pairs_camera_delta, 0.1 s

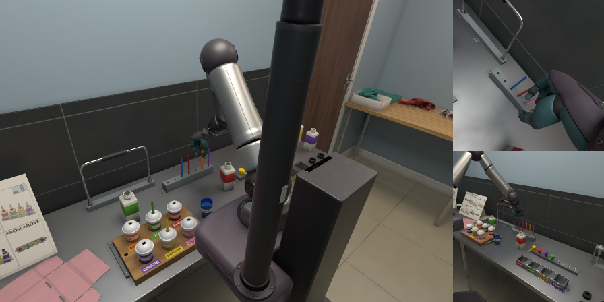R -120 14 1167, -5 86 51, -85 -31 42, 12, tips 15 28 125, 16 66 125, 6 43 74, -10 40 66, -22 39 60. Base. Camera 828, 5 -85 -52

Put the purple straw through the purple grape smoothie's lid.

position x=+15 y=-34 z=+60 rotation rx=+0.0 ry=+10.1 rz=+6.0 grip=-1 thumb thumb_x=+0 thumb_y=-1 thumb_z=+0 index index_x=+0 index_y=+0 index_z=+0 middle middle_x=+0 middle_y=+0 middle_z=+0 little little_x=+0 little_y=+0 little_z=+0 | base forward=+0 left=+0 turn_left=+0.0
